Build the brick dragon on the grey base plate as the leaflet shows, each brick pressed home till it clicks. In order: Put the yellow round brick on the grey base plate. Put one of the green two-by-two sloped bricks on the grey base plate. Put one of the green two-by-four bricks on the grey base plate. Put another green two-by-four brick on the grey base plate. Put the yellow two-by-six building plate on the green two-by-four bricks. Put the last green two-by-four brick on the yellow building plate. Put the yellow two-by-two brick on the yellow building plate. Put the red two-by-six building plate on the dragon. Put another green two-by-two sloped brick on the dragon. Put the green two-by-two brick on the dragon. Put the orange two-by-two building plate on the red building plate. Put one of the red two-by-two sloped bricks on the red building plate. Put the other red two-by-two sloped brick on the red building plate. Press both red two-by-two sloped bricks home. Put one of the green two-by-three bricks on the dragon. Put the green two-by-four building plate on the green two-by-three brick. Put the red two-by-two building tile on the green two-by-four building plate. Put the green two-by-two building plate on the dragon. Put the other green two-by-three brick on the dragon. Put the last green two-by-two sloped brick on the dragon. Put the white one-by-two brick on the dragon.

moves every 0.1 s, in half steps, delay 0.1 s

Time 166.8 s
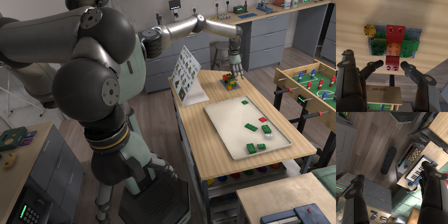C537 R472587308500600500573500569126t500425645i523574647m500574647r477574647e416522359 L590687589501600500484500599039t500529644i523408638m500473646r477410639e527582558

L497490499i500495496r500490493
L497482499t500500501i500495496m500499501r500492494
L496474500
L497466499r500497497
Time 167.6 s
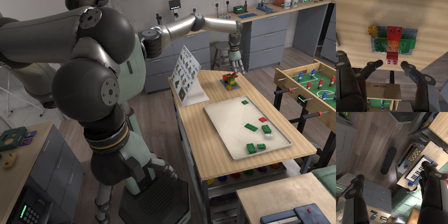C537 R472587308500600500573500569126t500425645i523574647m500574647r477574647e416522359 L590681589501600500484500599040t500530645i523399631m500471647r477398630e526580560

hold
hold
L493496499500520500500t500497500m500504500
L490494498500542500500t500495499i500501501m500508498r500501501
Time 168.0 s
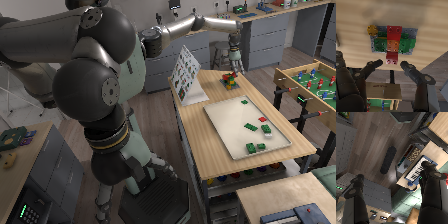C537 R472587308500600500573500569126t500425645i523574647m500574647r477574647e416522359 L590681589501600500487500599040t500530645i523398629m500472647r477398630e526580560

L487496498500550500500t500498500i500499500m500502500r500499500
L486498499500552500500t500496499i500501500m500505499
L487498498500556500500t500499500i500500499m500499501
L487498498500556500500
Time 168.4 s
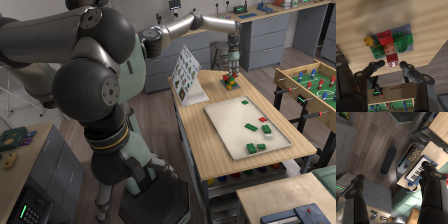C537 R472587308500600500573500569126t500425645i523574647m500574647r477574647e416522359 L588680589500600500525500597032t500526645i523399630m500477646r477398629e524579561

L487498498500554500500r500499499
L486498499500554500500i500498498m500499500
L487498498500554500500e496502505
Re502496499 L487498498500554500500
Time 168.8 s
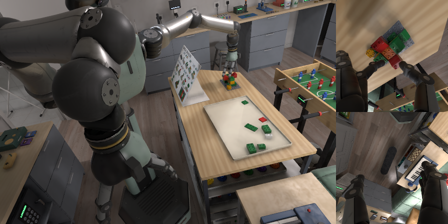C537 R472587308500600500573500569126t500425645i523574647m500574647r477574647e416522359 L586681589500600500567500574032t500526645i523402633m500476647r477398630e522577563

L487500498500554500500i500498498
L487500500502554499500
L487500498499554498500
L487498498499552498500i500497498
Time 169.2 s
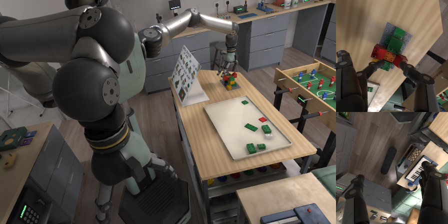C537 R472587308500600500573500569126t500425645i523574647m500574647r477574647e416521359 L584681588500600501589500546033t500526645i523404635m500476647r477398630e521575564

L490506498500546500500e500504500
L493510499502534499500i500496497
L496508497500520500500i500495496
L496500502500506500500
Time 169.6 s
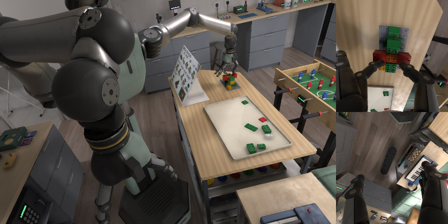C537 R472587308500600500573500569126t500425645i523574647m500574647r477574647e416521359 L583683588500600501599500517033t500526645i523400632m500476647r477399630e519574565

L497498499
hold
L496498500
L494502501
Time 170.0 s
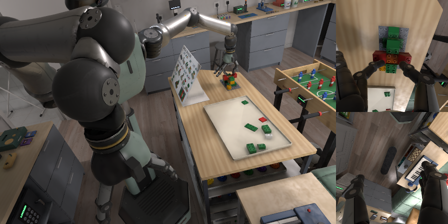C537 R472587308500600500573500569126t500425645i523574647m500574647r477574647e416521359 L583683588500600501599500516033t500526645i523398629m500476647r477399630e519574565

L494506501
L496508500
L497510499
L498510501t500501500
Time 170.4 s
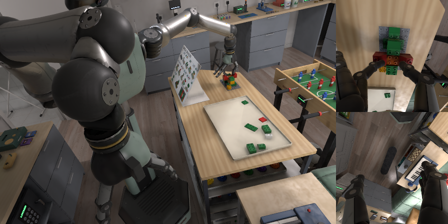C537 R472587308500600500573500569126t500425645i523574647m500574647r477574647e416521359 L582685588500600501599500516030t500525645i523398629m500477646r477399630e519574565

L498512501
L498516501t500504501m500496501
L498518501
L497518499t500506502m500493502
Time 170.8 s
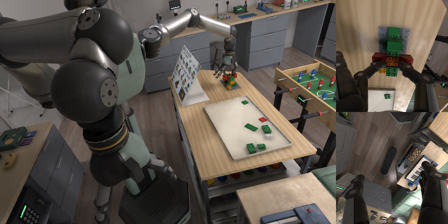C537 R472587308500600500573500569126t500425645i523574647m500574647r477574647e416521359 L582686588500600501599500516023t500522643i523398629m500481644r477399630e520575564

L497520499t500508502m500490503
L500520500t500509503m500488504
L500520500t500511504m500486505
L500520500t500513504m500485505
